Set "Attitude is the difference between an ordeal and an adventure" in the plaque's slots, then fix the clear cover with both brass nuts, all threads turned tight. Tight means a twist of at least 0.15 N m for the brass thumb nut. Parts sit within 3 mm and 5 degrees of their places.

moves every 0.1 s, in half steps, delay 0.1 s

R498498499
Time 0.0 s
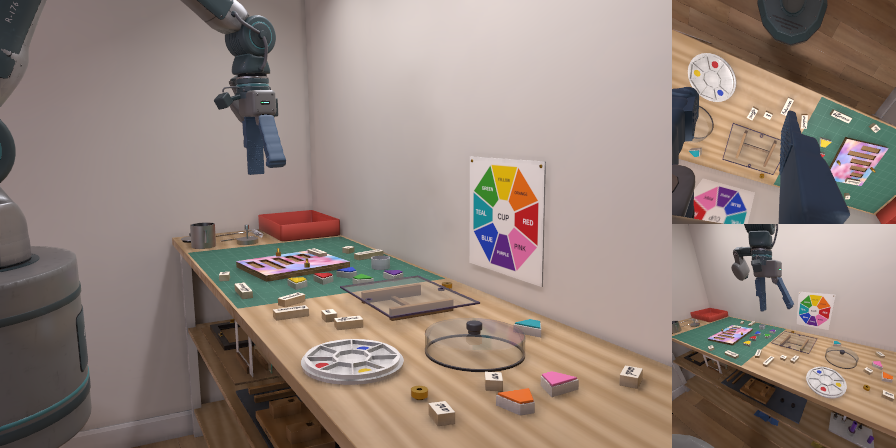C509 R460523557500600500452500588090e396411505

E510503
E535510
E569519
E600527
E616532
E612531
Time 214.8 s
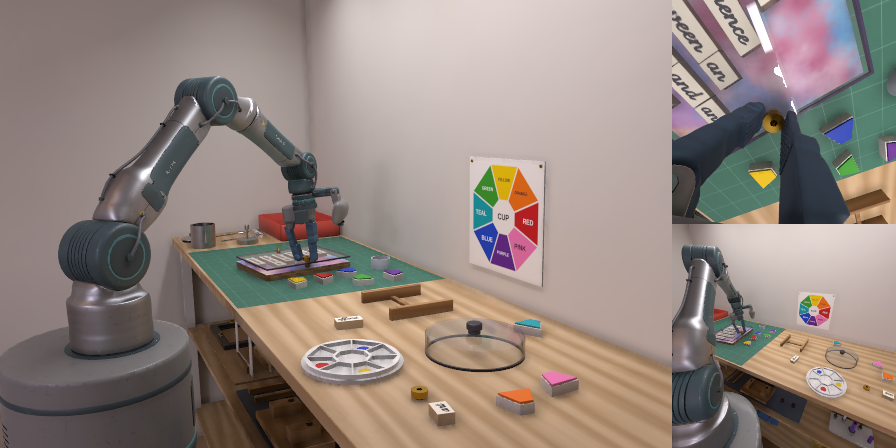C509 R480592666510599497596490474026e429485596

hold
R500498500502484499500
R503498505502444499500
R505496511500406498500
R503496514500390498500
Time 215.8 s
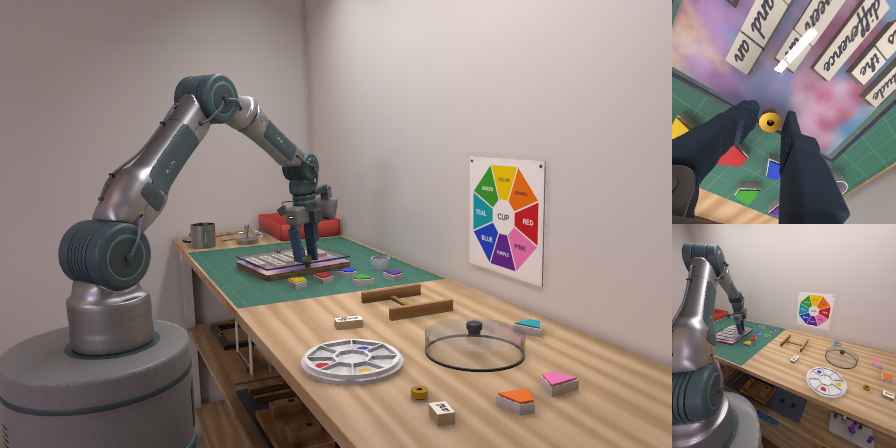C509 R480592671507599508563490577032e430484595

R483496502501388502500
R483498499501388502500
R484498495500388500500
R483498492500386500500
R485496489500386500500
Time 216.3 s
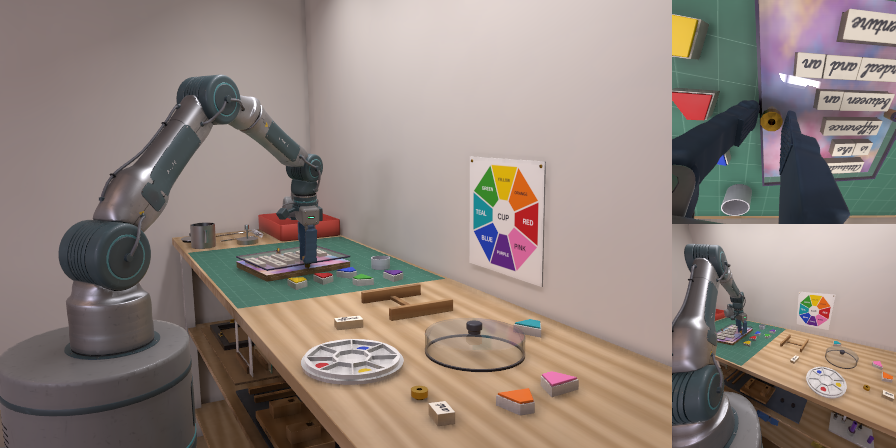C509 R476592671497599510470490595032e431484594

R489496487499388502500
R491498484499388501500
R492498483500388500500
R498496483500388500500
R502496485500404500500
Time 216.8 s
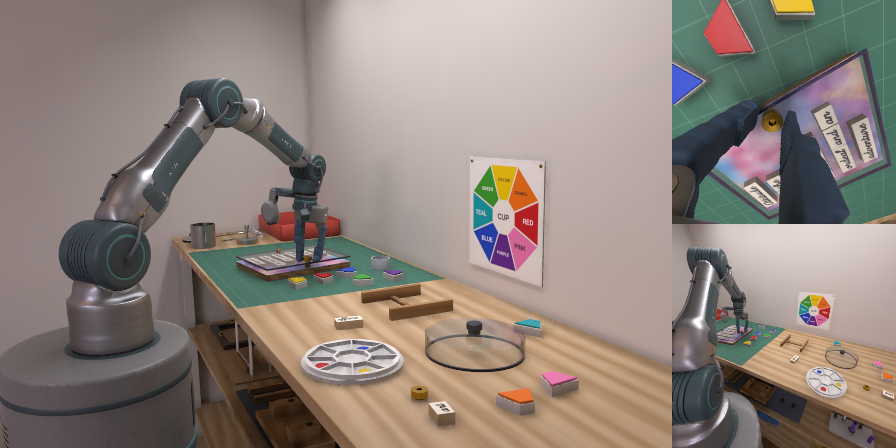C509 R473592668490599502402489516032e432486595

R503498490498444500500
R503498494500482500468
hold
hold
hold
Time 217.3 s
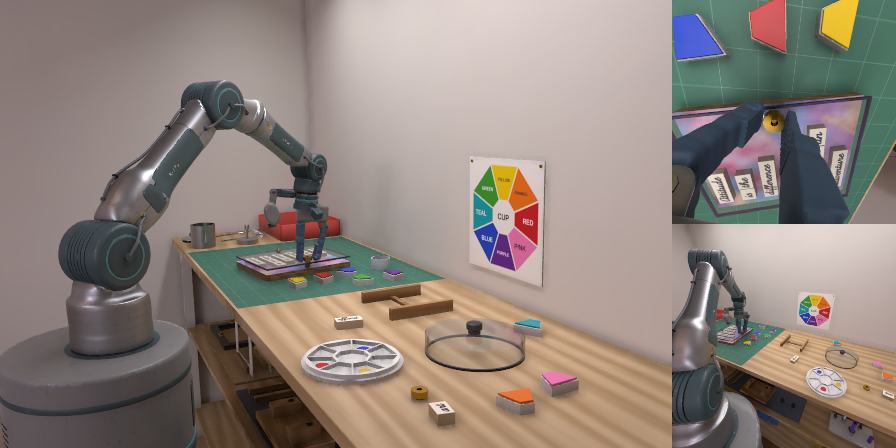C509 R474592667489599498402489481024e433487596

hold
hold
R502498500500518498500
R501498506500562498500
R502498511500602500500
R506498512500622500500
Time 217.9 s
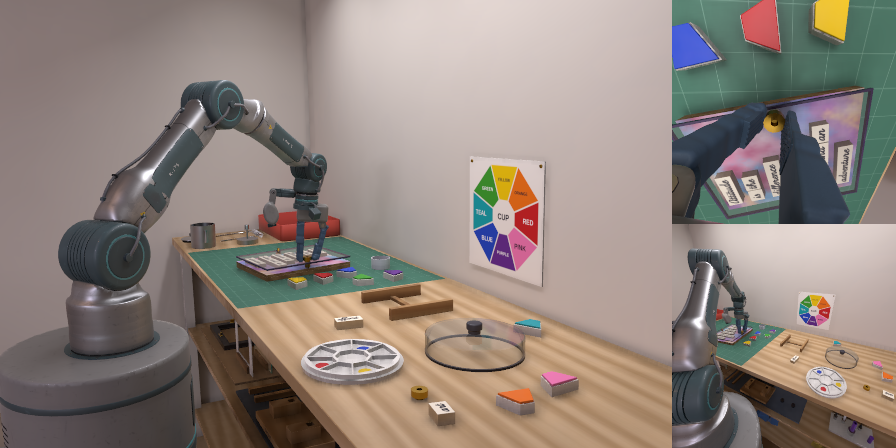C509 R474592667490599500401490498023e433487596

R508498511502624500500
R510498509502624499500
R510498508502612499500
R507498504501582499500
R506498501503556499500
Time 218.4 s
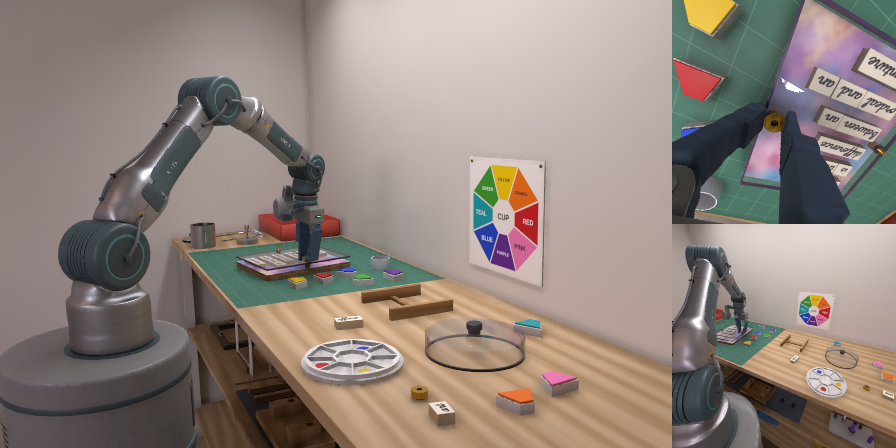C509 R475592670495599508449490585023e432484594

R506498501502544501500
R504500499502538501500
R499498498500494500500
hold
hold
